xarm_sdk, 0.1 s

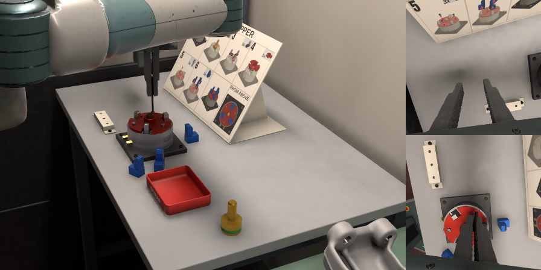R 549 181 141, -1 0 -100, 90 -44 0, 4. L 629 379 147, 0 0 -100, -27 -96 0, 39. Base. Camera -148 -961 735, 53 70 -48, 80 -60 1
right.set_servo_cartesian([548.6, 180.9, 141.0, -179.8, 0.3, 64.1])
right.set_gripper_position(29)
left.set_servo_cartesian([629.1, 378.6, 147.2, 179.8, 0.0, -15.5])
left.set_gripper_position(261)
base.move(0.0, 0.0, 0.0)

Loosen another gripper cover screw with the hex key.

right.set_servo_cartesian([548.2, 180.4, 140.9, -179.9, 0.2, 64.1])
right.set_gripper_position(0)
left.set_servo_cartesian([629.2, 378.7, 147.1, 179.8, 0.0, -15.5])
